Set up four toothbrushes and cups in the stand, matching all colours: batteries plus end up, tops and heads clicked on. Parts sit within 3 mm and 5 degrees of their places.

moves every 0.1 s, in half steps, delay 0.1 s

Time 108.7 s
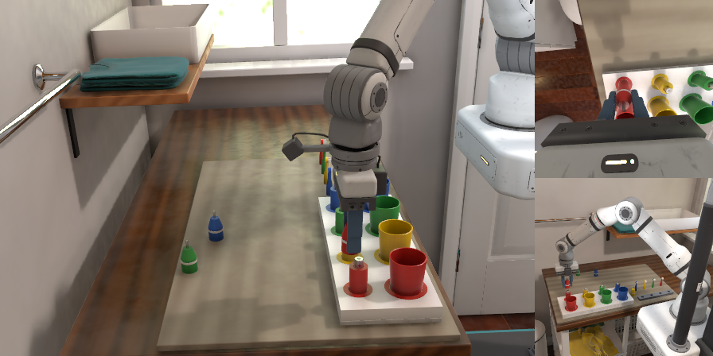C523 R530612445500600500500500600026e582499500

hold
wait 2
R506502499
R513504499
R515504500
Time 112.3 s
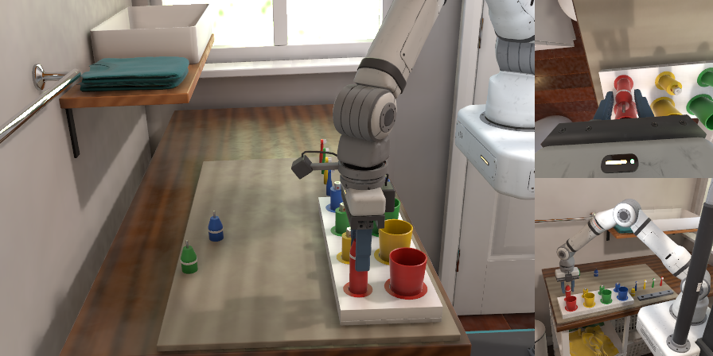C523 R533618445500600500500500600041e582500498

hold
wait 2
R500484500
R500464500
R498432501
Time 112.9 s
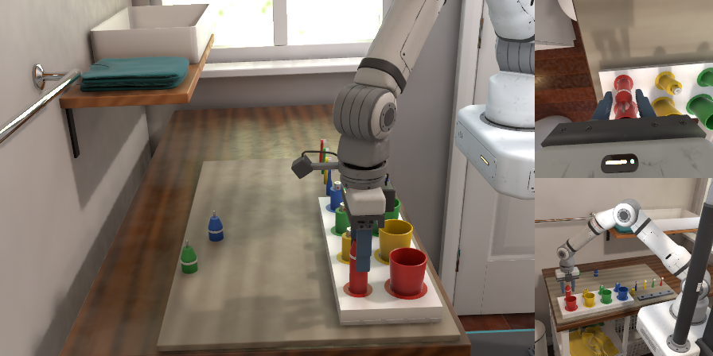C523 R533616445500600500500500600041e583499499

R497410503
R492406508
R489418514500500500503
R477450523
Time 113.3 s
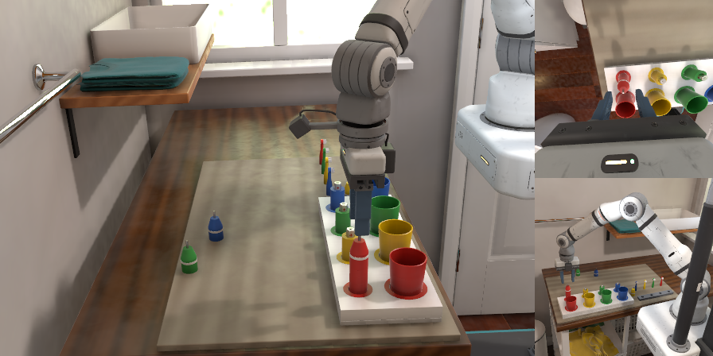C523 R532599446500600500500500600041e587491505

R466482532
R448510549
R434526564
R425532573
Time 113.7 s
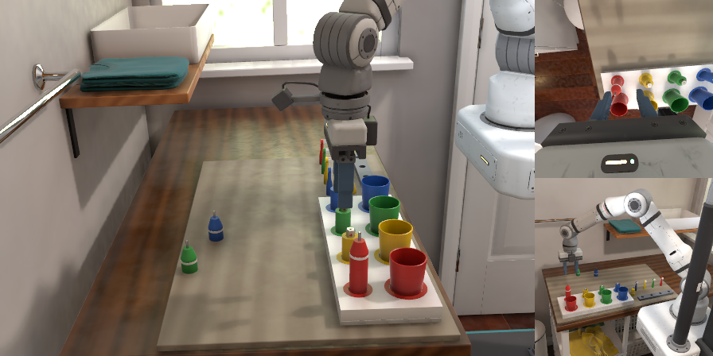C523 R524596454500600500500500600044e582491510

R424532575
R423534573
R424534575
R424534575
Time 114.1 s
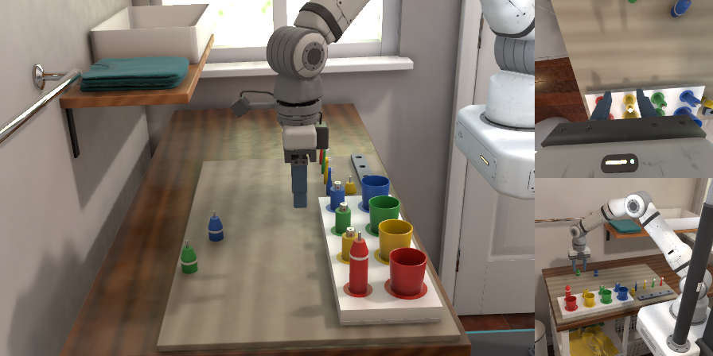C523 R508603469500600500500500600044e572496515

R424532575
R425532573
R425532573
R424532575
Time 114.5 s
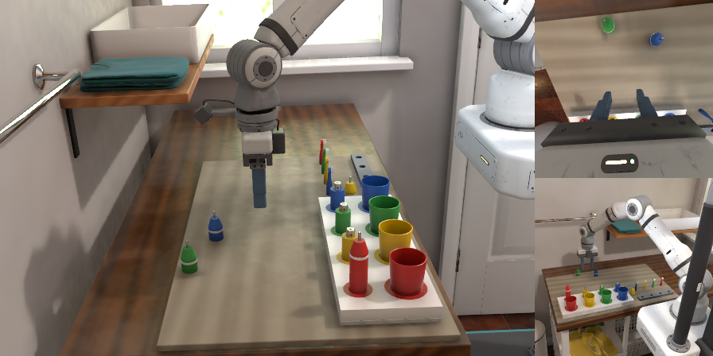C523 R494609483500600500500500600044e564502520

R426532574
R434532564
R447528552
R466524532
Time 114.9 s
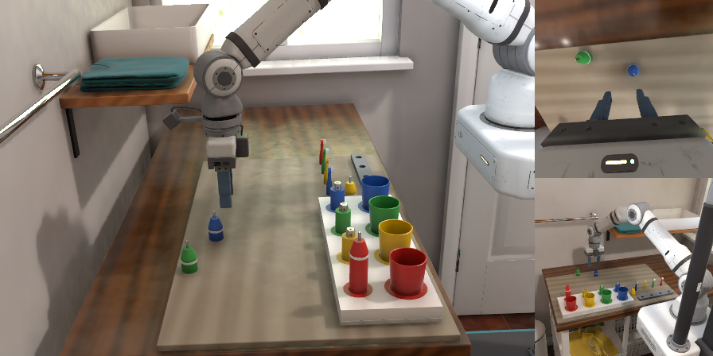C523 R479616497500600500500500600044e554511527

R483520516
R495512504
hold
hold
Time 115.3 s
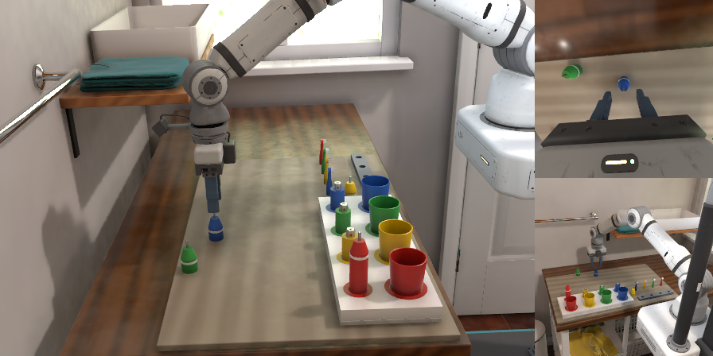C523 R474620502500600500500500600044e551516529

R500498500
hold
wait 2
R500516500
R500534500
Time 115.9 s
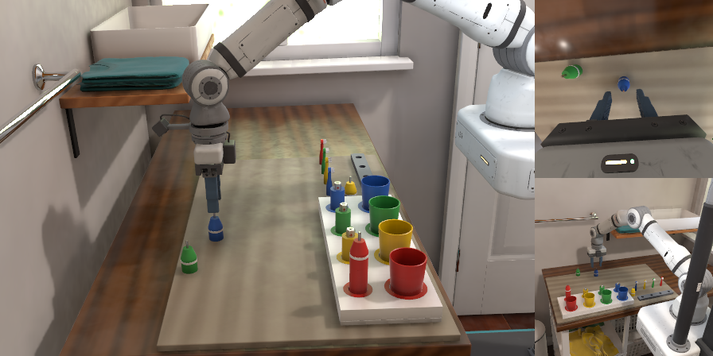C523 R474621502500600500500500600044e551516529

R500556500
R500566500
R500556500
R500536500500500500460
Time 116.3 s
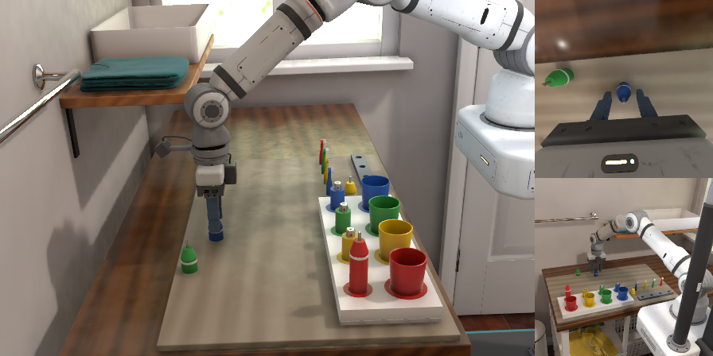C523 R474633502500600500500500600044e548523528

R500516500500500500460
R500506500500500500460
R500502500500500500461
hold
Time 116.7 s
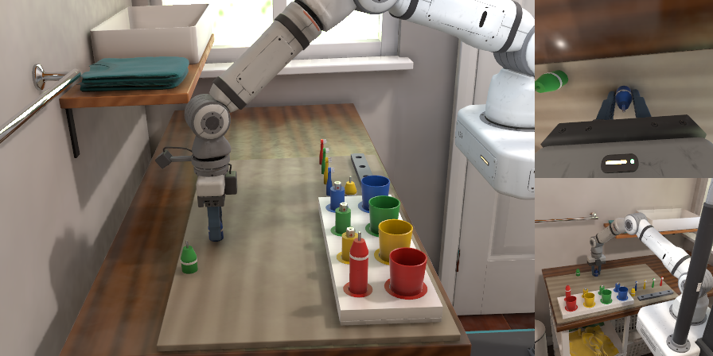C523 R474636502500600500500500600027e547525527

hold
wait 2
R507490501
R519478504
R543464509
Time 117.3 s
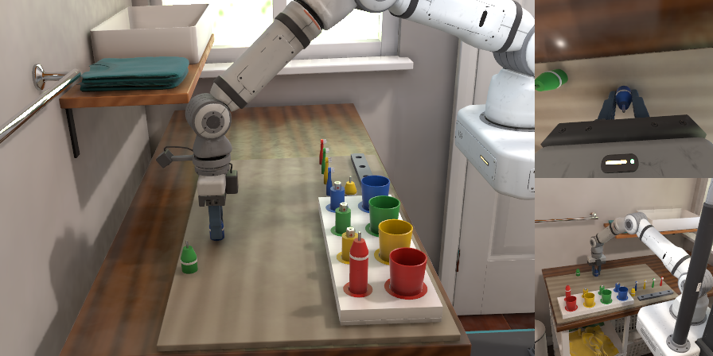C523 R475634502500600500500500600027e548522528

R568460516
R586456521
R593456522
R596456523
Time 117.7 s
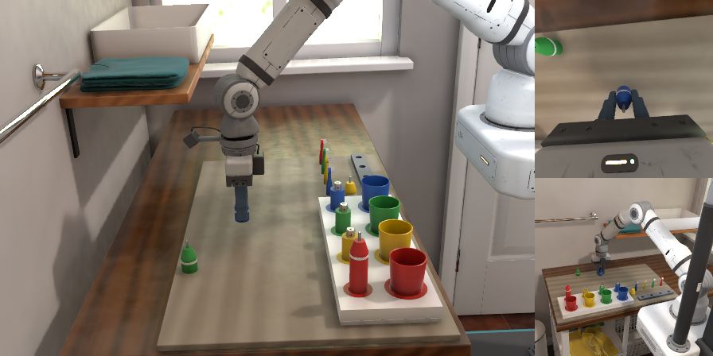C523 R491625506500600500500500600027e558505530

R596458523
R595458521
R595456521
R595458521
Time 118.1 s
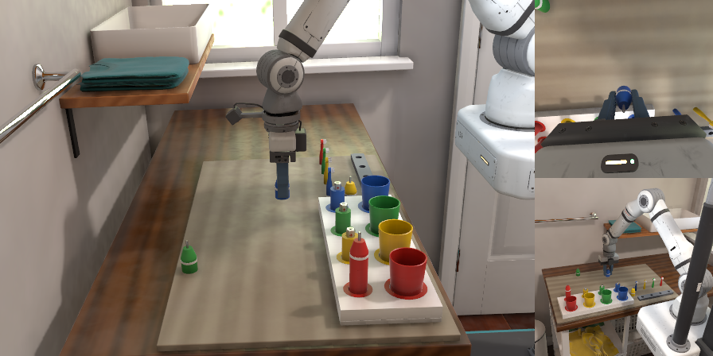C523 R511616511500600500500500600027e571489533

R590460521
R581470519
R564484516
R539500509
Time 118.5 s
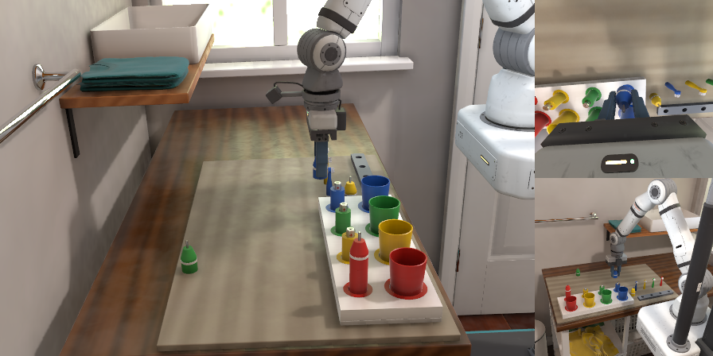C523 R528610515500600500500500600027e583479537

R519510503
R505510502
hold
R500500500
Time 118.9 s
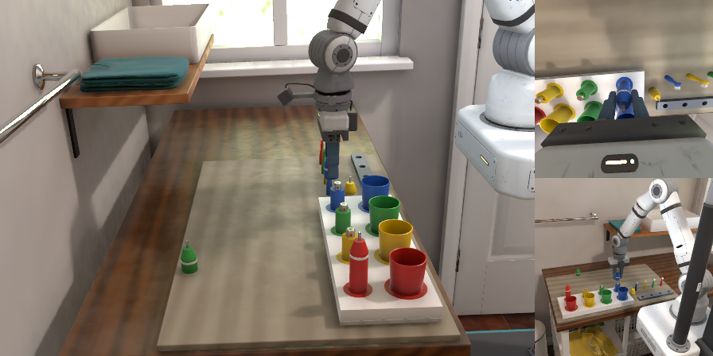C523 R530612516500600500500500600027e583479537

hold
hold
hold
R506502499
R512504501
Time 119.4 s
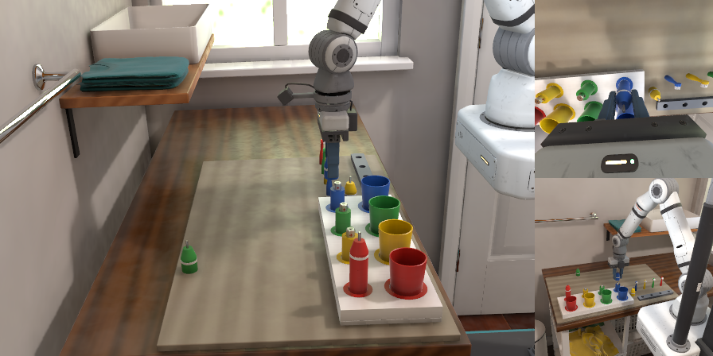C523 R530612516500600500500500600027e583479537

R513504501
R513504499
R508508499
R504510500
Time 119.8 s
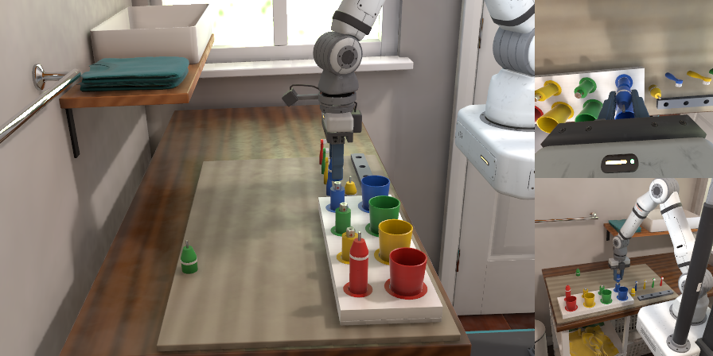C523 R533613516500600500500500600027e583478536

R503514501
R501516502
R500512500
hold
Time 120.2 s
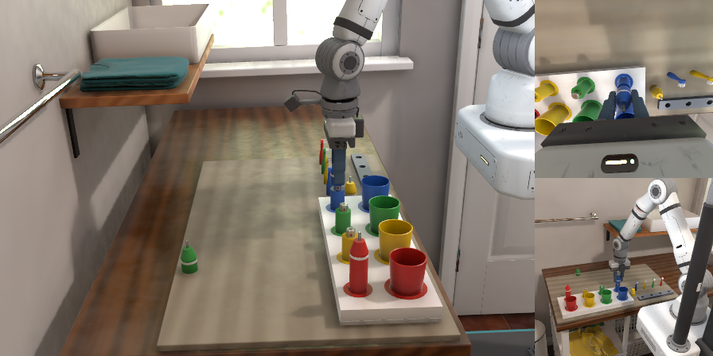C523 R533616516500600500500500600027e582480536

hold
hold
R500506500
R500512500
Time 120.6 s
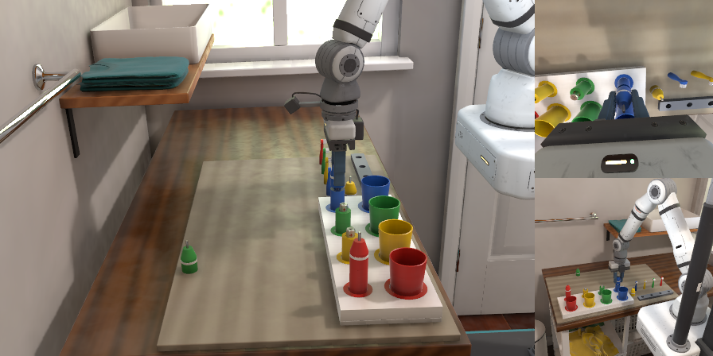C523 R533616516500600500500500600027e581480535

R500516500
R500516500
R500520500
R500526500
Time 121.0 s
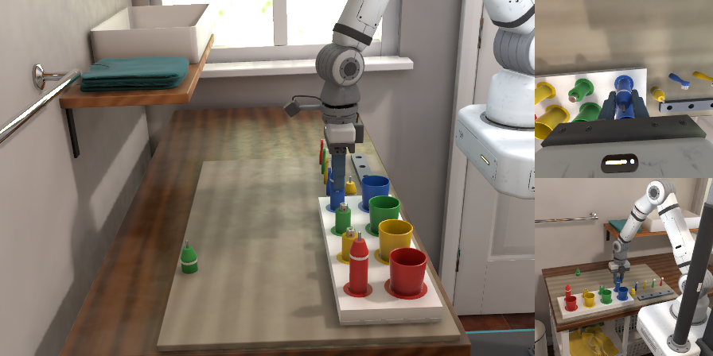C523 R533618516500600500500500600027e580481535

hold
R502522499
R502508499
R503494501
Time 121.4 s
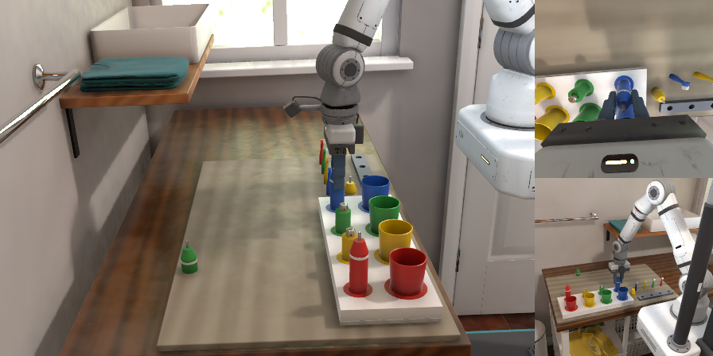C523 R533618516499600500500500600027e580481535

R503490501
hold
hold
hold
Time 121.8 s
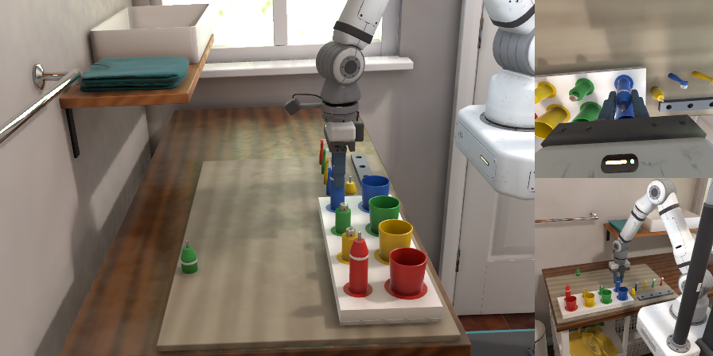C523 R533617516500600500500500600027e581480535

R502504499
R502508499500500500514
hold
R500502500
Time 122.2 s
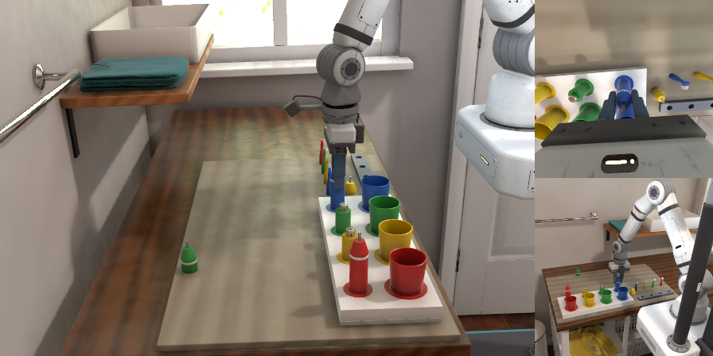C523 R533618516499600500500500600028e581481535

hold
hold
hold
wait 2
R500486500
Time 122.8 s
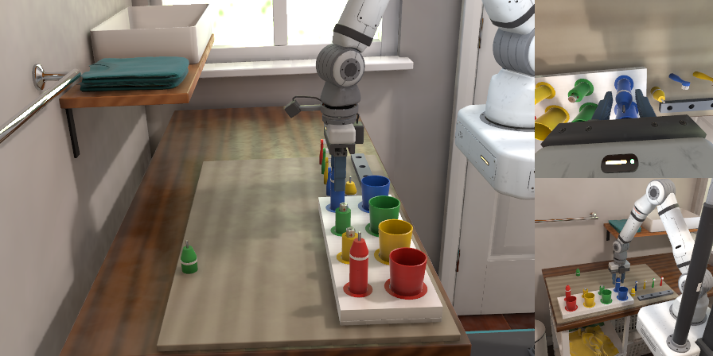C523 R533618516500600500500500600041e580481535

R501466502
R503442501
R503428503
R502434505500502500500
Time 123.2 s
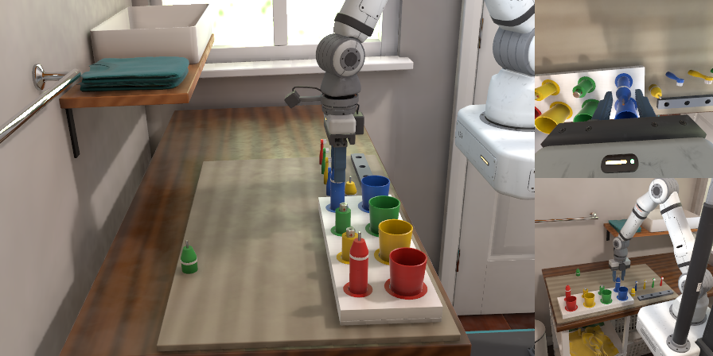C523 R534610516500600500500500600041e588476538

R503450507500506500503
R504464509500518500500
R505474511500530500500
R508488518499536498500
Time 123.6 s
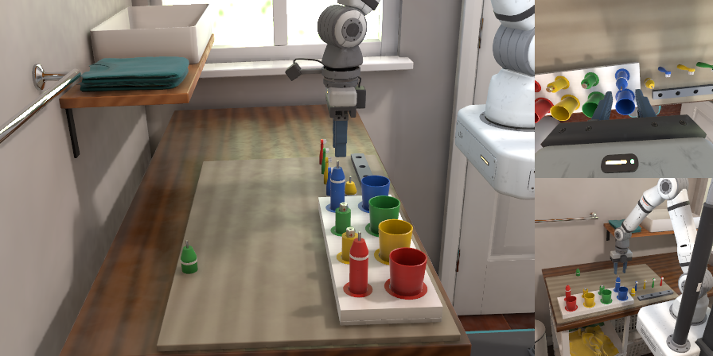C523 R534600517499600500509500600044e594472541

R508500523499536498500
R509508525500536500500
R511512524500536500500
R513514525500536500500
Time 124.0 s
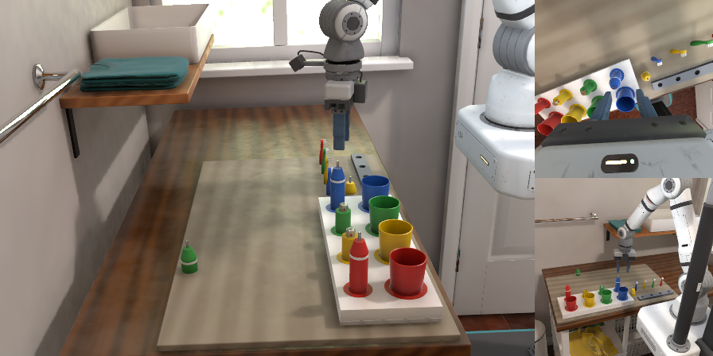C523 R536600522500600500534500594044e595471543

R511514526500536500500
R511514524500536500500
R510514522500538500500
R510516522500538500500
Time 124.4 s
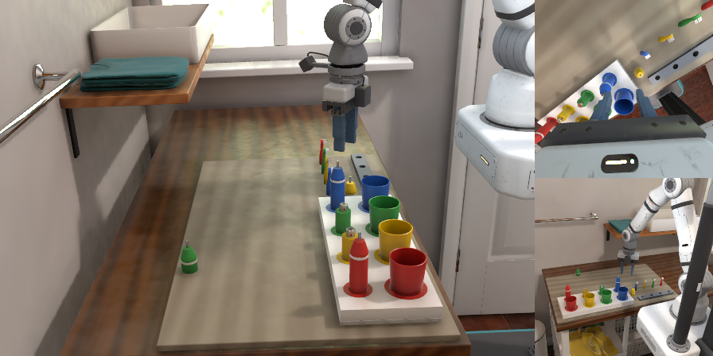C523 R538603527500600500558500582044e594471545

R507518521500536500500
R506518519500536500500
R509520520500536500500
R508522518500536500500
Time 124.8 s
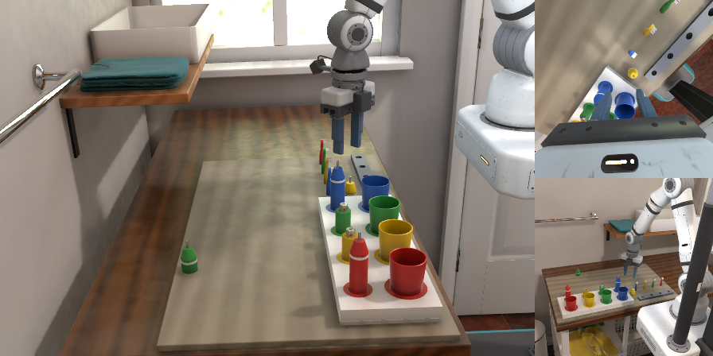C523 R540606531500600500578500563044e592472546

R507522516500536500500
R506524513500536500500
R506526513500534500500
R505534511500522500500
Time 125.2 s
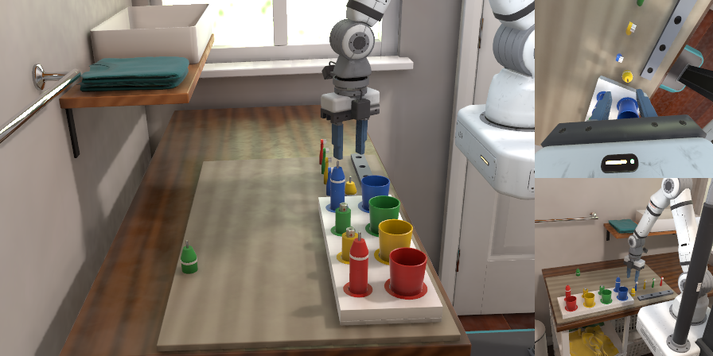C523 R541611534500600500591500541044e589473546

R504540509500510500500
R502536505
R502526504
R503514501
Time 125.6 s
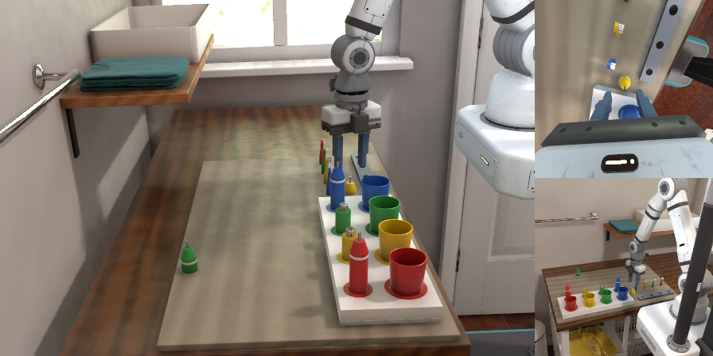C523 R542619536500600500594500534044e583477546

hold
hold
R500500500
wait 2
R500516500
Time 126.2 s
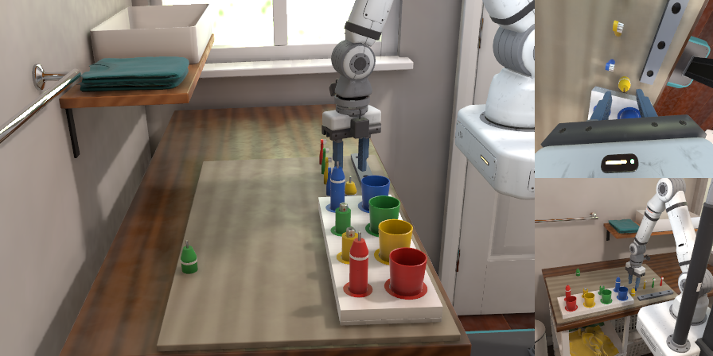C523 R542620536500600500594500534044e582477545

R500534500
R500556500
R500566500
R502556499
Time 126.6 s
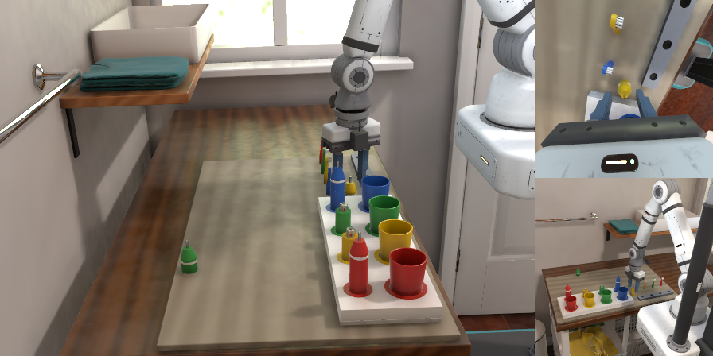C523 R542630536500600500594500534044e574484544

R500536500500500500460
R500516500500500500460
R500506500500500500460
R500500500500500500460
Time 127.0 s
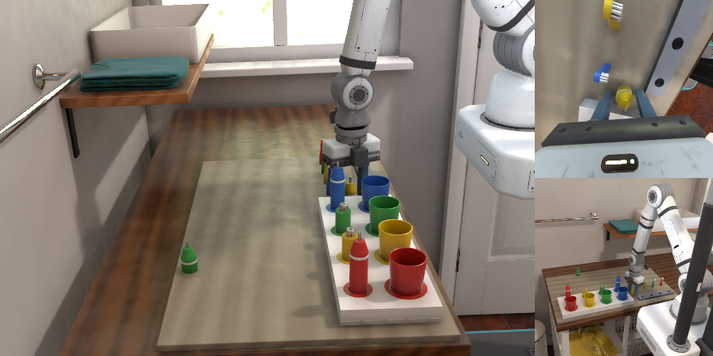C523 R542635536500600500594500534038e570487543

R500500500500500500467
hold
hold
hold
R500482500
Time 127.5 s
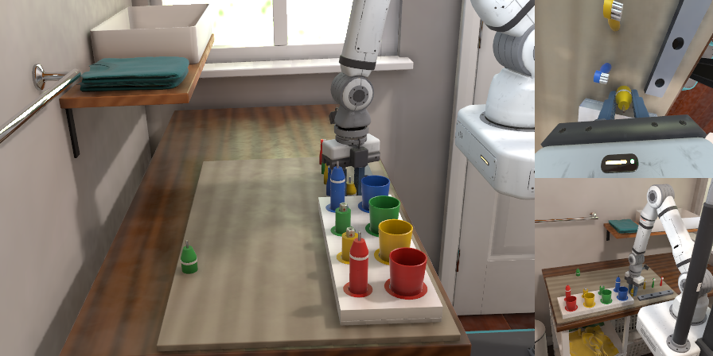C523 R542635536500600500594500534027e569488543

R499460498
R500428496
R500404489
R498394477
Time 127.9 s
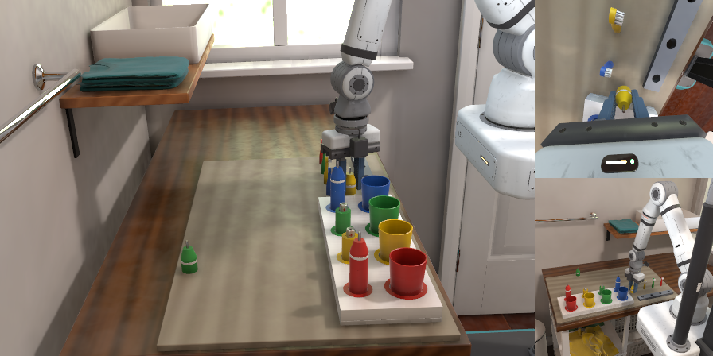C523 R542625536500600500594500534027e580479544

R496400467500498500500
R492418458500492500500
R492438451500484500500
R491458445500472500500
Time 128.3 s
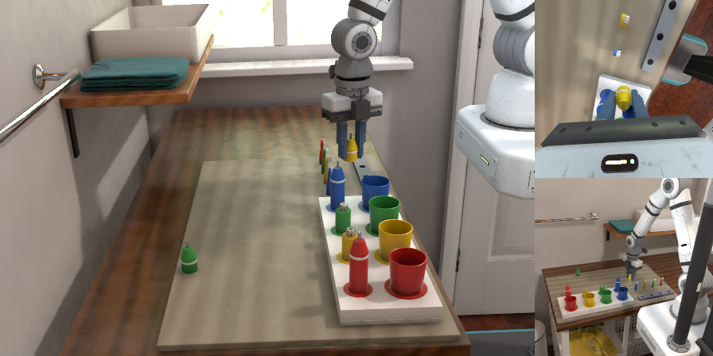C523 R541607529500600500593500536027e592472545

R489470439500464500500
R488484433500462500500
R489494431499462498500
R489504431499460498500
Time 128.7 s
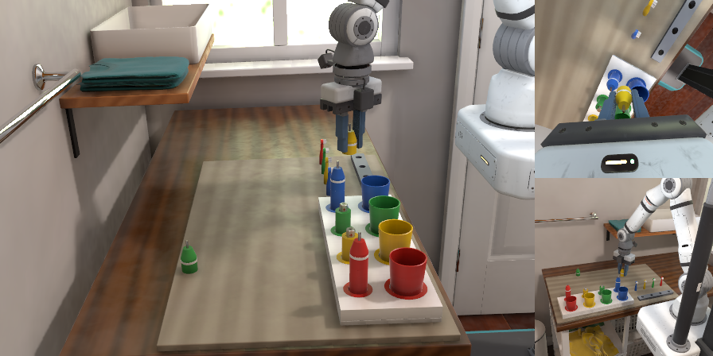C523 R539600517500600500582500557027e595471540

R487510431500460500500
R487512431498462501500
R487510431498462501500
R487510431500462500500
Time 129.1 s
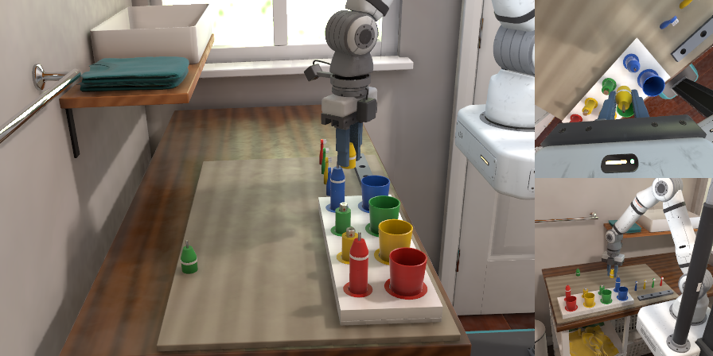C523 R536602503500600500563500577027e592474533

R489512431500462500500
R489512431500460500500
R490512432500460500500
R488512433500462500500
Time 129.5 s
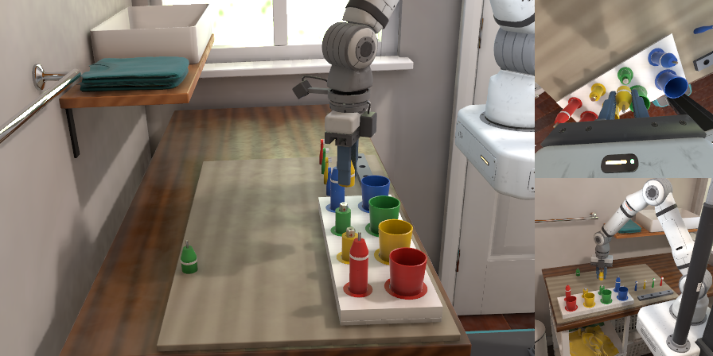C523 R534605486500600501536499593027e587481523

R488514433498462501500
R489518435498462501500
R489520441500464500500
R492524458500476500500
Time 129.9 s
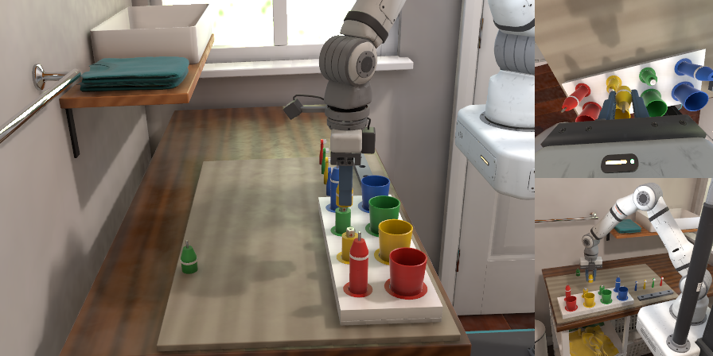C523 R531608473500600500509500600027e584487515

R497522477500488500500
R499514494498496501500
hold
hold
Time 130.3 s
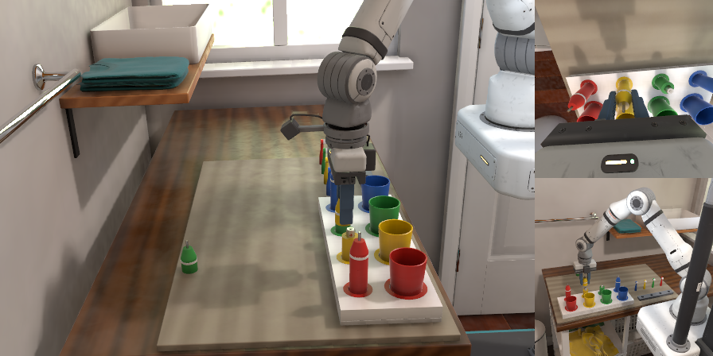C523 R531612468500600500500500600027e582489512

hold
hold
R507502501
R513504501
R515504500
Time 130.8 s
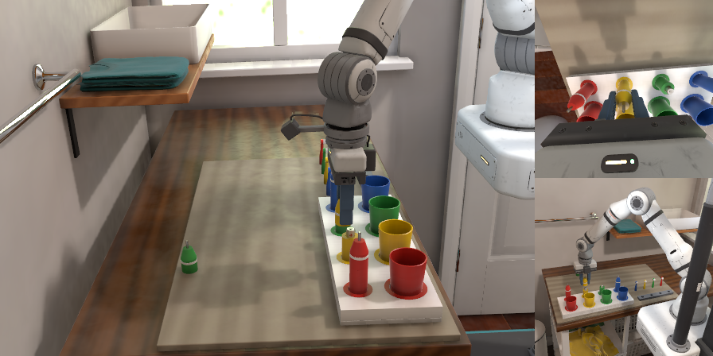C523 R531612468500600500500500600027e583489512

R513506499
R507508501
R504510500
R502512499
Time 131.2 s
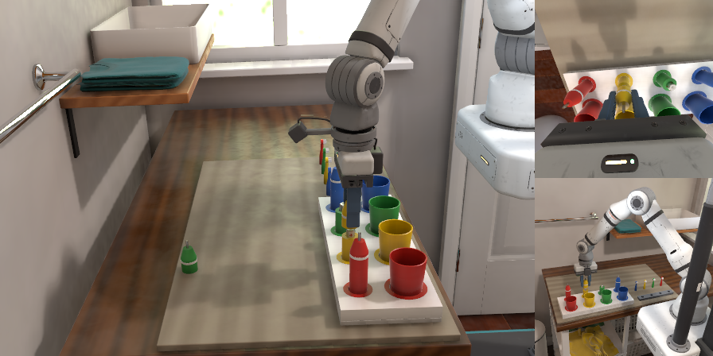C523 R534614468500600500500500600027e583489512

R500516500
R500512500
hold
hold
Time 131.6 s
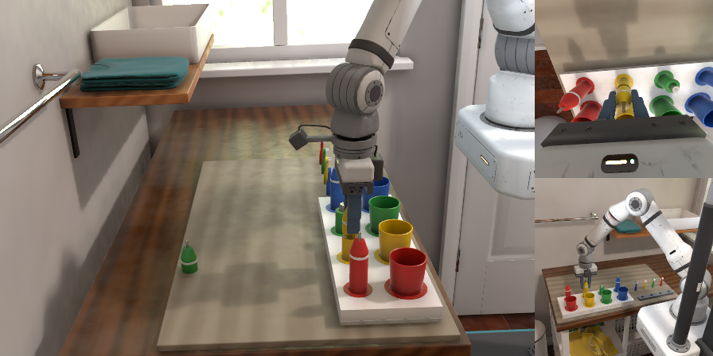C523 R534616468500600500500500600027e582490511

hold
hold
R500506500
R500512500
R500516500
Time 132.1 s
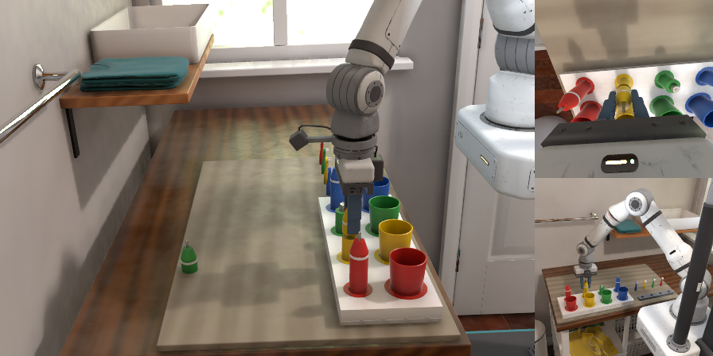C523 R534617468500600500500500600027e582490511

R500516500
R500522500
R500526500
R500526500
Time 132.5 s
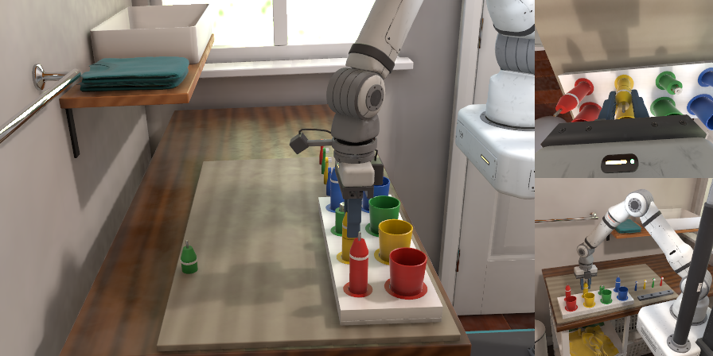C523 R534618468499600500500500600027e581491510

R500522500
R500508500
R501494502
R500492500
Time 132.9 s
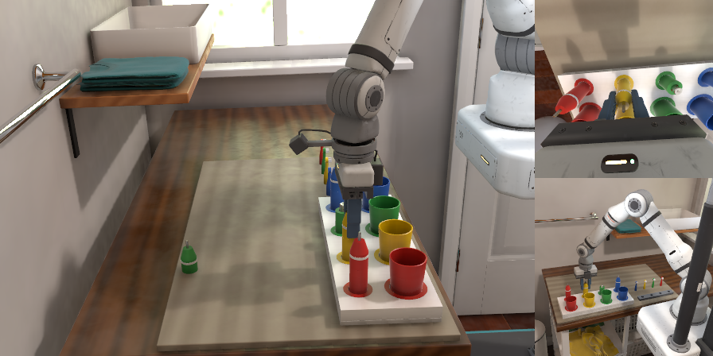C523 R534618468500600500500500600027e582491510

hold
R500496500
R500498500
hold
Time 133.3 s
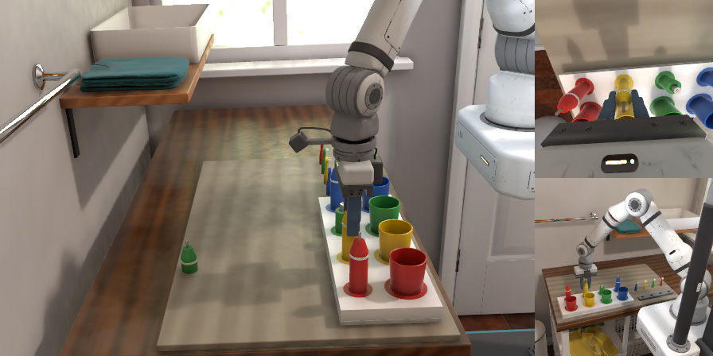C523 R534617468500600500500500600027e582491511

hold
hold
R500498500
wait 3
R501504502
R501508502500500500515
